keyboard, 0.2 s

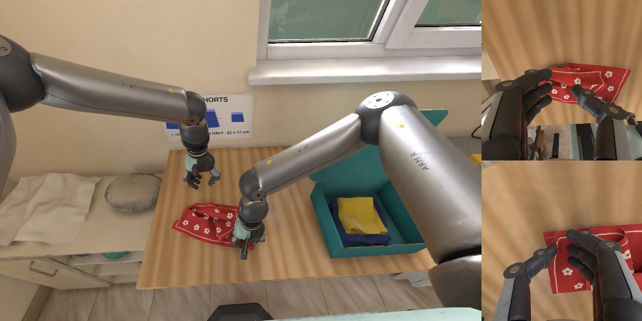R 23 689 247, -4 100 1, -99 -4 14, 13, tips 0 -16 145, 23 15 147, 0 15 147, -23 15 147. L -128 566 403, -3 100 -1, 99 2 -13, 27, tips 0 24 145, 23 -22 147, 0 -21 147, -23 -22 147. Base. Camera 715, 0 75 66, 100 0 0

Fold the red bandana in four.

R> r4 w1 z6 thumb 0 -1 0 index 0 2 0 middle 0 1 0 ring 0 2 0 L> x1
